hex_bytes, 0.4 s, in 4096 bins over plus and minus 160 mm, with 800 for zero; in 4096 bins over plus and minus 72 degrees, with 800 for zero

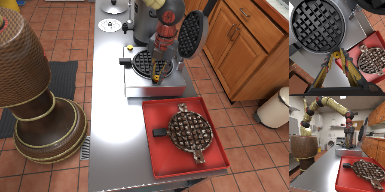R 93 520 481, 0 100 0, 88 0 -47, 26. Camera 1445, 6 81 59, 100 -8 0

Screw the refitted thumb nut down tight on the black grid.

800801800806808C20B04
